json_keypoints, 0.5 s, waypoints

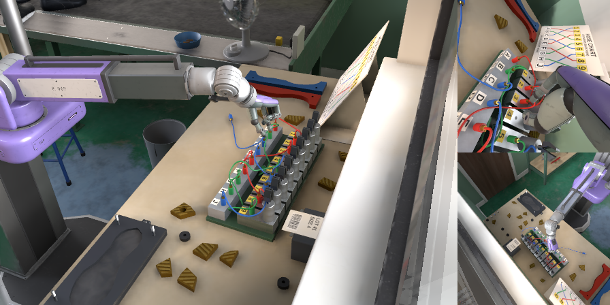R 794 211 148, 32 -10 -94, 22 97 -3, 4, tips 15 32 122, 15 65 123, 6 36 87, -9 31 78, -18 33 70. Base. Camera 1186 -884 962, -34 72 -61, 92 40 -4
{"arm": {"points": [755.4, 222.5, 260.9, 790.8, 199.1, 148.1, 796.2, 222.4, 147.5], "thumb": [15.0, 31.6, 122.0], "index": [15.3, 65.0, 122.6], "middle": [6.0, 36.1, 86.6], "ring": [-9.1, 31.4, 78.1], "little": [-18.4, 32.6, 69.7]}, "base": [0.0, 0.0, 0.000]}

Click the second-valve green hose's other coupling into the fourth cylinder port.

{"arm": {"points": [808.6, 223.2, 211.7, 801.9, 190.7, 95.9, 814.2, 206.1, 92.6], "thumb": [15.2, 37.6, 120.2], "index": [16.7, 56.7, 121.3], "middle": [6.0, 36.1, 85.5], "ring": [-9.1, 31.4, 77.1], "little": [-18.1, 32.8, 70.3]}}
